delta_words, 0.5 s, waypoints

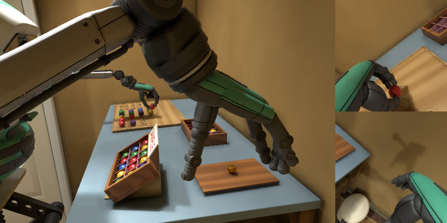R 76 160 285, 0 100 0, 97 0 23, 96, tips 15 -12 123, 21 106 124, 4 106 125, -13 107 122, -28 104 102. L -97 299 1174, 24 97 5, -95 24 -18, 22, tips 15 -27 125, 24 -64 125, 7 -64 125, -10 -40 61, -21 -39 55. Base. Camera 377, -1 28 96, 100 5 0

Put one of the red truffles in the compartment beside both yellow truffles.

R right 1 down 1i500500500r500500500 L right 74 up 18 near 98 cw 1 close 15t500495499i499503499m500503499r500499499l500500499 B500500500
